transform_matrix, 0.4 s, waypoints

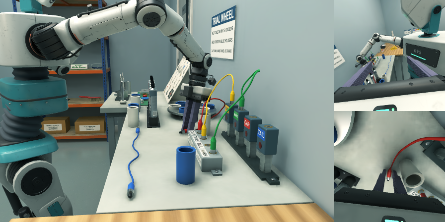R 441 -436 15, -22 4 -97, -19 -98 0, 24. L 349 46 395, -41 -88 -22, -90 43 -5, 128. Camera -242 -1059 306, 66 71 -23, 73 -68 0
right matrix: 0.956 -0.190 -0.225 0.441 -0.185 -0.982 0.043 -0.436 -0.229 0.001 -0.974 0.015; gripper: 0.024
left matrix: -0.138 -0.900 -0.413 0.349 -0.177 0.433 -0.884 0.046 0.974 -0.050 -0.219 0.395; gripper: 0.128

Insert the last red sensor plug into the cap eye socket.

right matrix: 0.956 -0.190 -0.225 0.442 -0.185 -0.982 0.043 -0.437 -0.229 0.001 -0.974 0.015; gripper: 0.000
left matrix: -0.139 -0.900 -0.413 0.349 -0.177 0.433 -0.884 0.046 0.974 -0.050 -0.219 0.395
